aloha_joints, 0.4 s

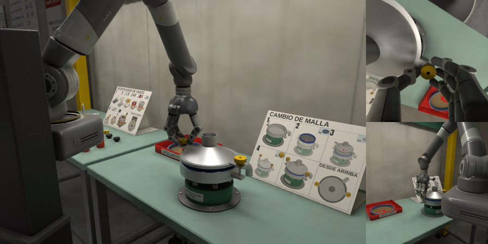R joints 64 32 39 121 -45 44 -103, 451 -229 195, 0 0 -100, 0 100 0, 32, tips 0 -26 175, 30 18 175, 0 30 178, -30 18 175. Torso joints 865. Base. Camera -535 -652 542, 89 38 -25, 39 -92 -2
[1.119, 0.563, 0.686, 2.111, -0.779, 0.766, -1.802, 0.21, 0.000, -0.026, 0.175, 0.030, 0.018, 0.175, 0.000, 0.030, 0.178, -0.030, 0.018, 0.175, 0.865, 0.000, 0.000, 0.000]

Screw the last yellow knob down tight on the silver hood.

[0.939, 0.507, 0.480, 2.110, -0.590, 0.715, -1.014, 0.12, 0.000, -0.022, 0.174, 0.030, 0.024, 0.177, 0.000, 0.023, 0.177, -0.030, 0.025, 0.177, 0.865, 0.000, 0.000, 0.000]
